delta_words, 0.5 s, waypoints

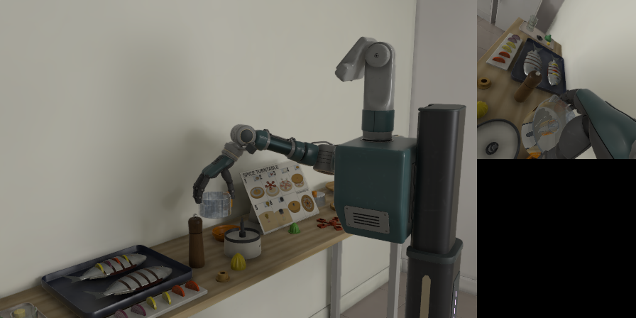R -80 433 1442, -1 100 1, -91 -1 -41, 96, tips 15 -9 123, 21 107 122, 4 106 125, -12 103 122, -28 100 105. Base. Camera 608, 0 21 98, 100 2 0

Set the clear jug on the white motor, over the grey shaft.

R right 50 up 10 near 20 ccw 23 close 10t498512502i500492503m501488501r500497501l500502499 B500500500
